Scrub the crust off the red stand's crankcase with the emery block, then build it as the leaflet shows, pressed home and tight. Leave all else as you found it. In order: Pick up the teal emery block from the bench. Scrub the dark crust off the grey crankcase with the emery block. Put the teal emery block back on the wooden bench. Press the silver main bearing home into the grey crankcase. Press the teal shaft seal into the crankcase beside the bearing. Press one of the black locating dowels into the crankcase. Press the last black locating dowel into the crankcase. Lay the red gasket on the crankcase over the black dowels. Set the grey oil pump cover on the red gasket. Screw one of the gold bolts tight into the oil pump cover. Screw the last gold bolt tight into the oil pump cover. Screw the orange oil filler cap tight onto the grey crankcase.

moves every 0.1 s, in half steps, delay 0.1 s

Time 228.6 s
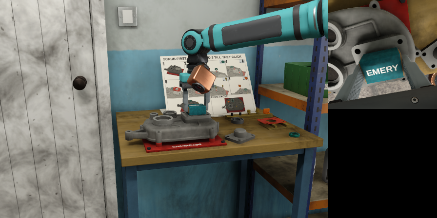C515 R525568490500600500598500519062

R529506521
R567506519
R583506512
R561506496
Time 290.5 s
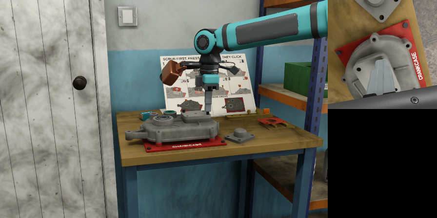C515 R537568487500600500504500400000

R530470512500518500500
R555464524500532500500
R586476539500548500500
R609494553500560500500
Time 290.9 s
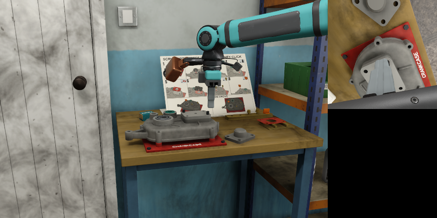C515 R543564490500600500491500400000

R625510561500568500500
R633518563500570500540
R634526566500572500540
R634532566501572498540
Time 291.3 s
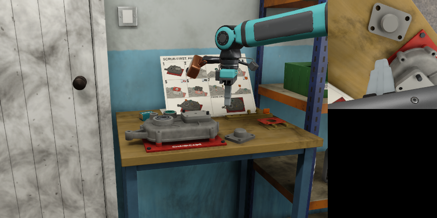C515 R561566500499600499457499410019

R632534565501574498540
R633536563501574498540
R632538565501574498540
R633540563501572498531
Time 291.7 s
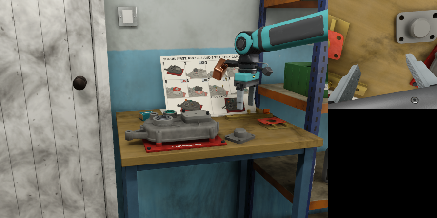C515 R580572510499600499427499432098

R630542565501572498500
R627544561501570498500
R612544554501564498500
R594544546501554498500
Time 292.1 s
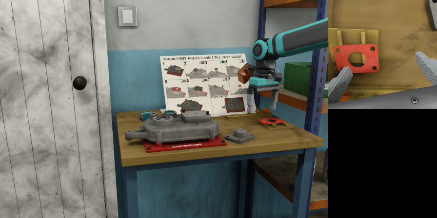C515 R596577519499600499409499459110

R565538531501540498500
R540532518501524498500
R520520509503512499500
hold
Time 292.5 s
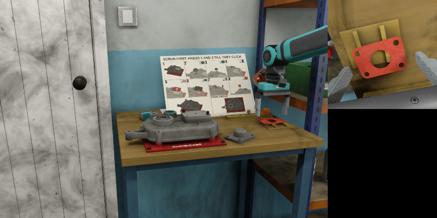C515 R606583524499600499402499479110

hold
R501500498
hold
hold
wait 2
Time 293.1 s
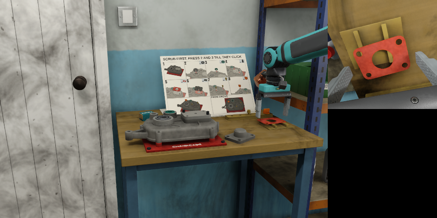C515 R607584524499600500402499480110

R499498497
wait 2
R499508497500492500500
R501520498500484500500
R501528498500484500500
R501530498
R501520498
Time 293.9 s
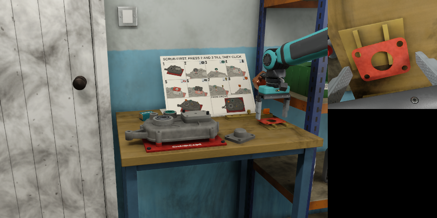C515 R607587524499600500403499475110

hold
hold
R501500498
hold
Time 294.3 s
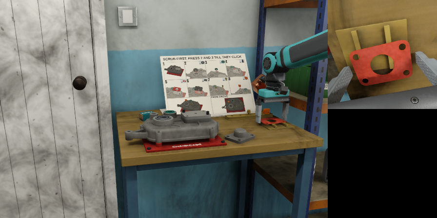C515 R607589524499600500404499473110

hold
R499498497500500500483
hold
hold
R501498498500500500496
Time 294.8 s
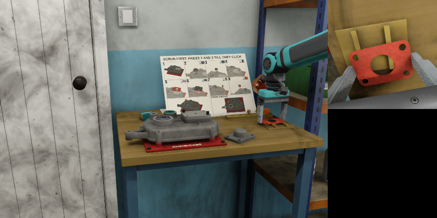C515 R607590524499600500404499473095

R499490497
R497476497
R478456490
R448436478500502500500
R415426464
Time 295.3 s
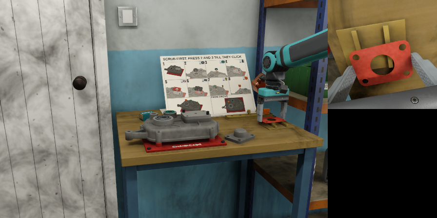C515 R606586524499600500404499473095

R387424452500504500500
R371428446
R363432444500504500500
R359436442
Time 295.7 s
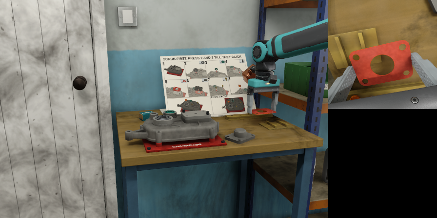C515 R592577518500600500403500474095

R357440442499504502500
R355444441499504502500
R355446441
R354450440499504502500
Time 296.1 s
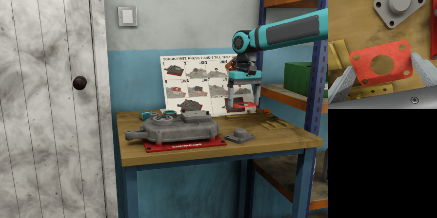C515 R572568510500600500403500476095

R354454440499504502500
R352462440
R352470438499504502500
R359488442
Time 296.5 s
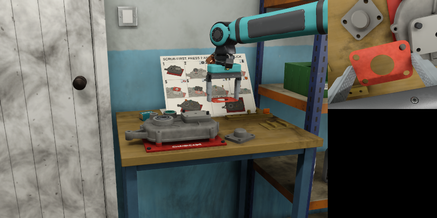C515 R550561501500600501402500478095

R376510448497504501500
R406528461
R441536475
R470532488
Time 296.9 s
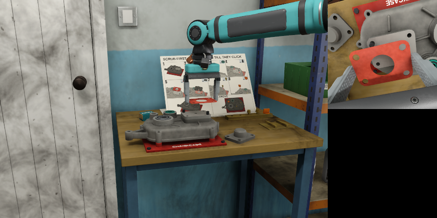C515 R530561493500600500402500480095

hold
R499510497
R503502499
hold
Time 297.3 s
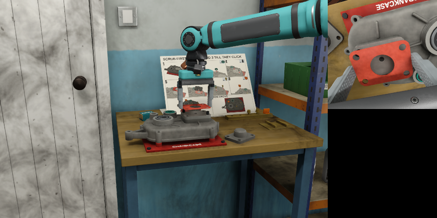C515 R526565491500600499402500480095

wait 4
R504496501
hold
hold
R504506499502502501500
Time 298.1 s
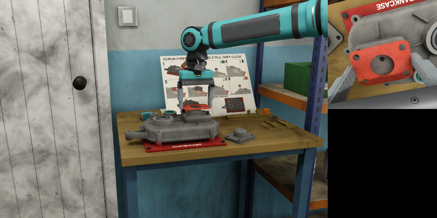C515 R527565491500600499402500480095

R503514499
R503520499
R503522499
R503522499
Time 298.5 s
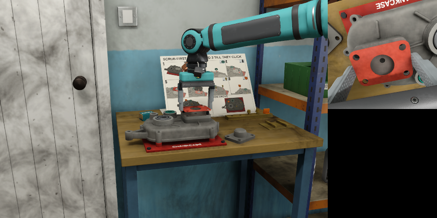C515 R527568492499600500402500481095

R503520499
R503514499
hold
hold
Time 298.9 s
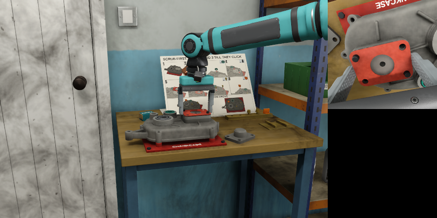C515 R527570491500600500402500481095

hold
hold
R502498501501500498513
R502494501
R502484501
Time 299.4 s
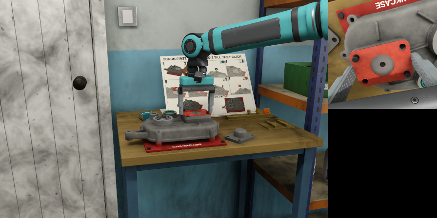C515 R527571491499600500402499481101

R503470499
R511448498
R523430495
R552428491
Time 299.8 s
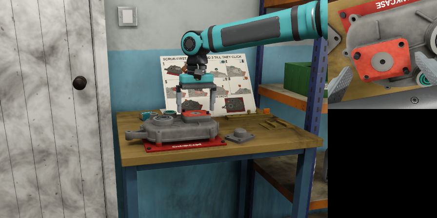C515 R527568492500600500402500481108

R584438485
R613462480
R631486478500500500460
R635512477500500500460
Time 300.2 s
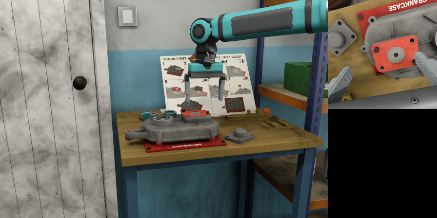C515 R539558490500600500402500481108

R633534479500500500462
R619560480
R603582483
R575592486
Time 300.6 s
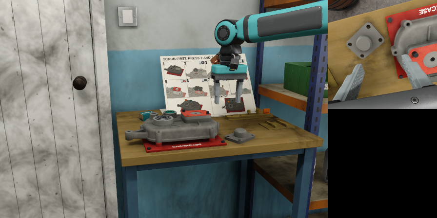C515 R556562487499600500402499481066

R550592490
R528574493
R514554496
R505530498
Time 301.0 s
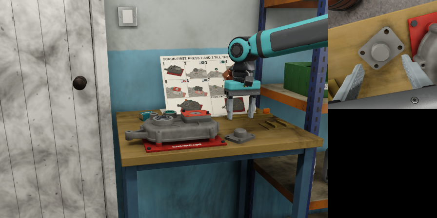C515 R565576486499600500402499481066

R503514499
hold
hold
hold
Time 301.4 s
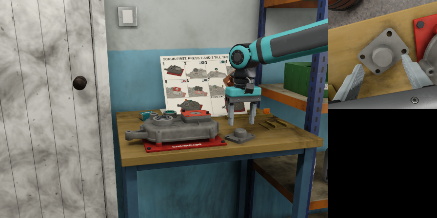C515 R566580486500600500402500481066

R501510498
R499520497
R499534497
R499540497
R501540498
